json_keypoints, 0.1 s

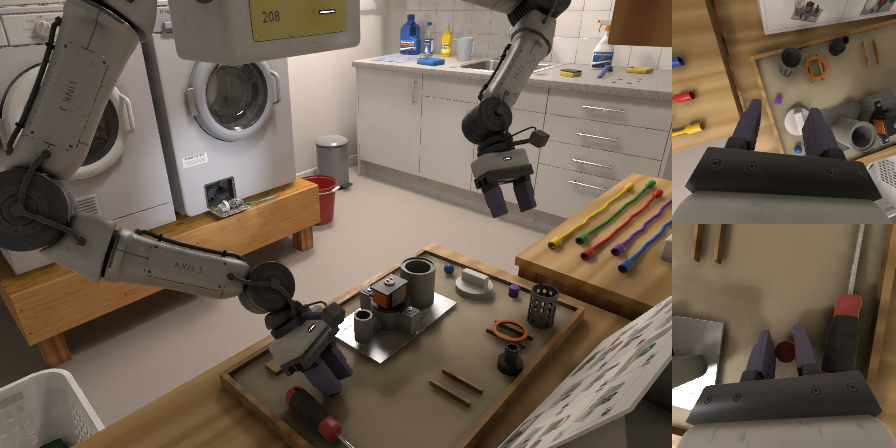R 341 -200 38, 61 19 -77, 30 -95 0, 25. L 387 231 191, 55 -25 -80, -42 -91 0, 52. Base. Camera 761 -579 570, -65 62 -43, 70 71 -4
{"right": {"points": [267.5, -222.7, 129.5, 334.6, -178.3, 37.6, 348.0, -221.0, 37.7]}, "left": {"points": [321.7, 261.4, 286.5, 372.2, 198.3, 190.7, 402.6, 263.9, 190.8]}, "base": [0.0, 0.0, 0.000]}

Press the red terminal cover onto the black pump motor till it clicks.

{"right": {"points": [266.5, -217.8, 140.5, 337.2, -185.2, 48.6, 343.2, -204.3, 48.7]}, "base": [0.0, 0.1, 0.000]}
